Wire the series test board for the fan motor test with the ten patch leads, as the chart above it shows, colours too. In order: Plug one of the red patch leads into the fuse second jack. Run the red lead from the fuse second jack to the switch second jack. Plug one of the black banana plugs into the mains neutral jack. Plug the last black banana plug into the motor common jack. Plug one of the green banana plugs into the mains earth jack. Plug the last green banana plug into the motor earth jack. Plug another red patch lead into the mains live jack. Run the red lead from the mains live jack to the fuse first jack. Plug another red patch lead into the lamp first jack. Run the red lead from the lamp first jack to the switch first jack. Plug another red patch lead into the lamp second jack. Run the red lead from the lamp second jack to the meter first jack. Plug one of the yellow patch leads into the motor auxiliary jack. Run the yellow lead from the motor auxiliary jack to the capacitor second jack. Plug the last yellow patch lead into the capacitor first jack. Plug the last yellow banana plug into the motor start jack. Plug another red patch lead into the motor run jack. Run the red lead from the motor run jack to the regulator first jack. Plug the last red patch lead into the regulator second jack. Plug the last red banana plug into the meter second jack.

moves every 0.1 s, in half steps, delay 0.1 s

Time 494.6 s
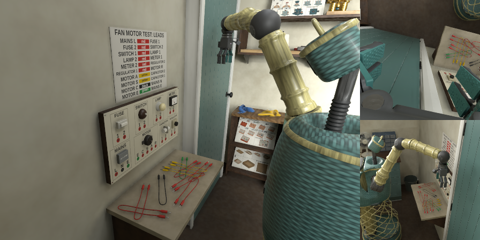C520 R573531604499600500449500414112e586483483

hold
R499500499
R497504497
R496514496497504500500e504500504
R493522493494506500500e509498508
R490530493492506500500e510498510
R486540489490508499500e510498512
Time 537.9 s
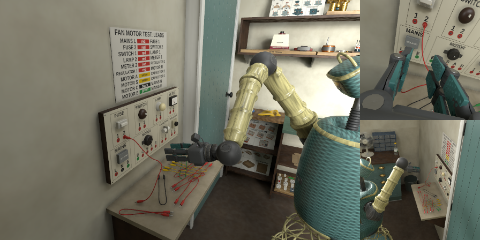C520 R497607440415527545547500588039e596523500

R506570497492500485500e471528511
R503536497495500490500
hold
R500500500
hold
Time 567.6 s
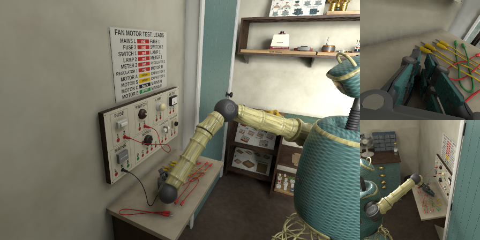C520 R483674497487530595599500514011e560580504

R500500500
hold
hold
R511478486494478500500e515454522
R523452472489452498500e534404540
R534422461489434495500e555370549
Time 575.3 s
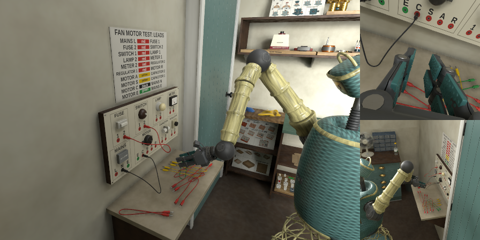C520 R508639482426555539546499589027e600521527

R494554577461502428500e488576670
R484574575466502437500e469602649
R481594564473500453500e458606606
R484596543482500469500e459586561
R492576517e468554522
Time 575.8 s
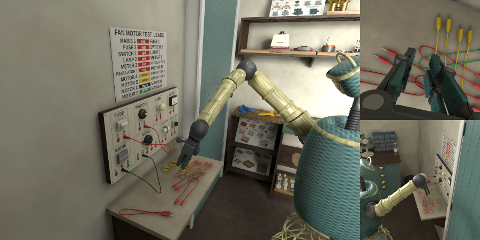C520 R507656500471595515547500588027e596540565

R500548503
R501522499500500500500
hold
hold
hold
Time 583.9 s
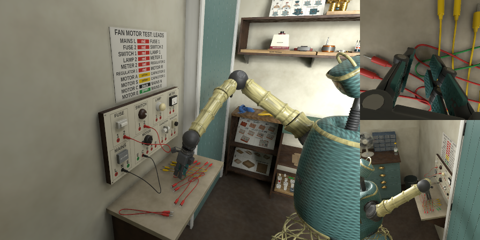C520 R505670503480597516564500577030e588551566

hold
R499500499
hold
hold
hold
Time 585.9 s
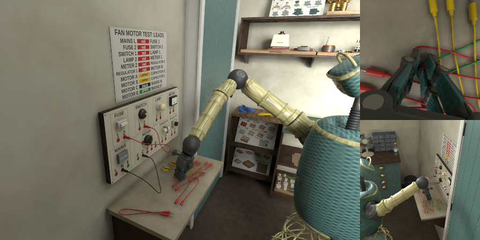C520 R504675503477595523569500572013e585550560

R500508500500500500494
R500508500500500500494
R500508500500500500494
hold
hold
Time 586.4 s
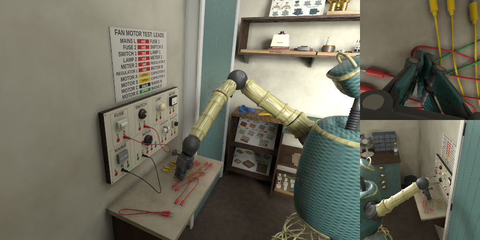C520 R504675503477595522569500572003e585551561

hold
hold
hold
hold
hold
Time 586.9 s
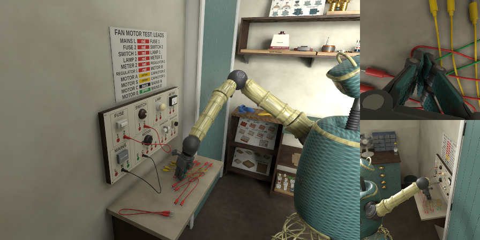C520 R504675503477595522569500572003e585551561

hold
hold
hold
hold
hold
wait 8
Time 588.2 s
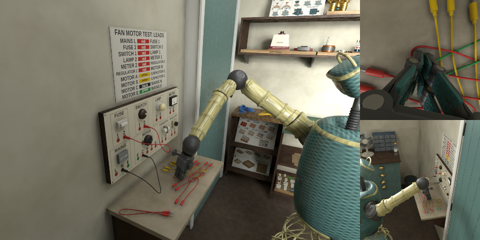C520 R504675503477595522569500572003e585551561

hold
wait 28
R500486492500504500500
R501464479500510500500
R501450452499520499500
R501448429496532496500e489482448
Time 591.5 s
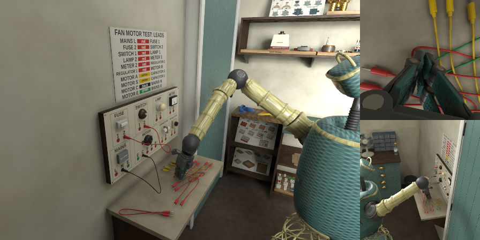C520 R504672501478595523572500570003e585549559

R502450419496538496500e484486441
R505450422496540496500e488484440
R509440429497544497500e495478441
R514430439496546499500
R518422454497548500500
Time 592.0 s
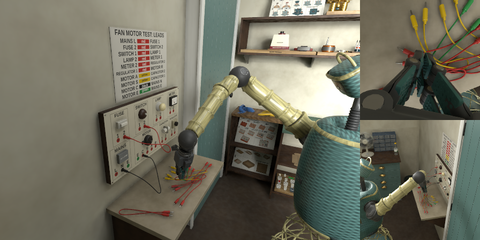C520 R505657482489596525591500540003e583543544

R522414468500550500500
R522412480500546500500e528460477
R520408491499544499500e531462491
R521408504499540499500e534462496
R520408508500538500500e537462496
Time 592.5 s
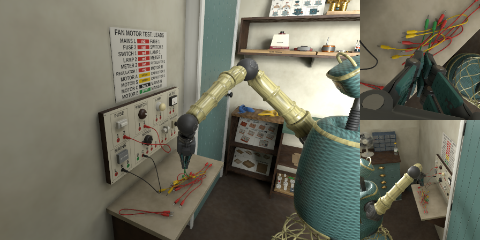C520 R510634473500597526600500497003e590532535

R520408511500536500500e537464499
R519410512501534499500e535466500
R515426514501528499500
R510448510500520500500
R504474504500512500500
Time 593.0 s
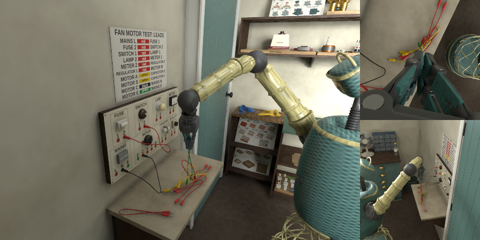C520 R515610476509597524594500466003e600522535

R501492501
hold
hold
hold
hold
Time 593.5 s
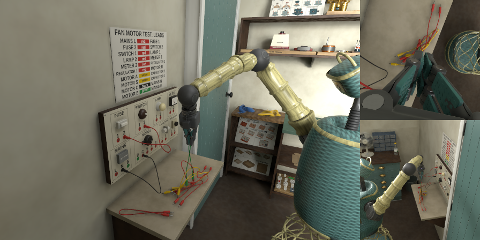C520 R516607476510597524592500461003e601521535

hold
R499502499
hold
hold
hold
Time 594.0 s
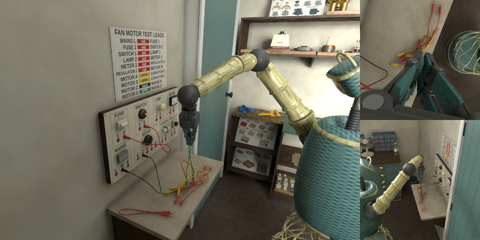C520 R516607476510597524592500461003e601521534

hold
R497486509
R492474520
R488462527
R485456533
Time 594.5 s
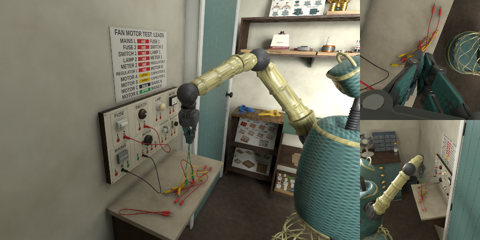C520 R515605478510597524592500461003e602520535

R484452534
R487452534e506500517
R487454537
R486456539
R489456541
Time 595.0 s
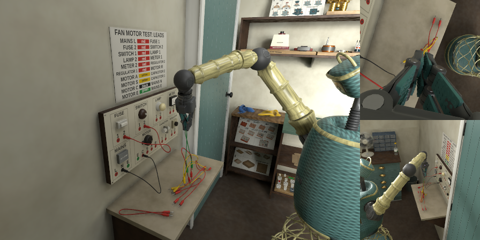C520 R511592488510597524592500461003e605520540

R489456541
R491458544
R491460544
R493462545e508502521
R492462547
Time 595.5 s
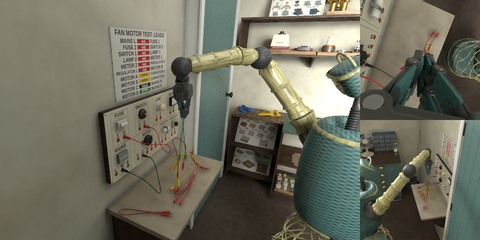C520 R508581500510597524592500461003e608519544

R493464548
R494464544
R497470535
R495478526
R496488513
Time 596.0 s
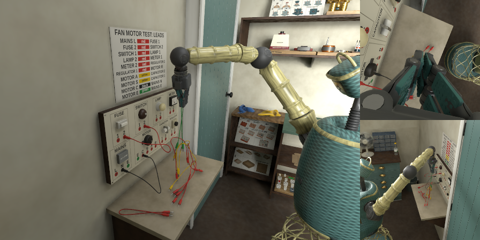C520 R506572512510597523592500461003e610519549

hold
hold
hold
hold
hold
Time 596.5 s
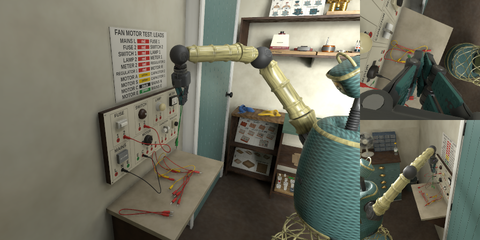C520 R506570514510597524592500461002e610519549

hold
hold
hold
hold
hold
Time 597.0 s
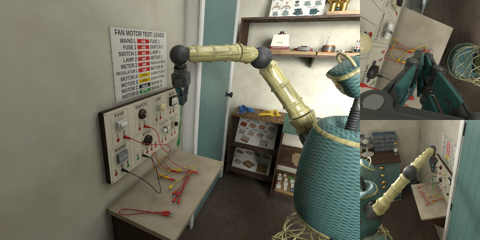C520 R506570514510597524592500461002e610519549

hold
hold
hold
hold
hold
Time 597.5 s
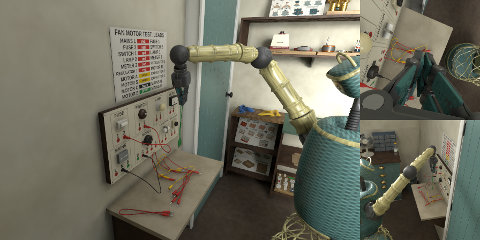C520 R506570514510597524592500461002e610519549

hold
hold
hold
hold
hold
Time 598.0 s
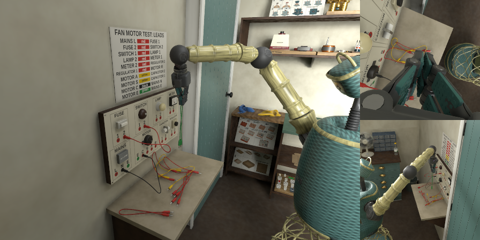C520 R506570514510597524592500461002e610519549

hold
R501502499501500499500
R511508491506496497500
R522516480513492495500
R536528468524484492500e503486473
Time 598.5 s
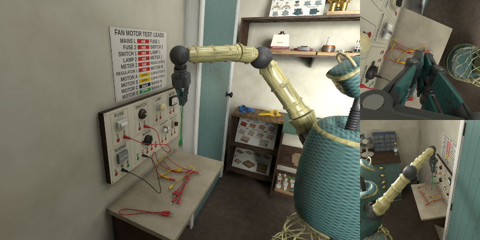C520 R506571514510596525592500461002e610518548

R543542461532478489500
R548556452541472489500
R551564446548468490500
R556568443551466493500e506478412
R558568445551466496500e506482409
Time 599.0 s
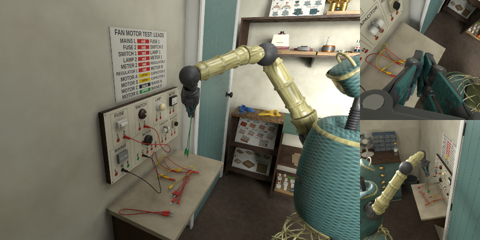C520 R517582504510584553598500481003e612513534

R555564450547470497500e507484408
R550554453538476500500e507488413
R541538462527482501500e508492436
R532524475516488501500e507496457
R517510488507494501500e505498480
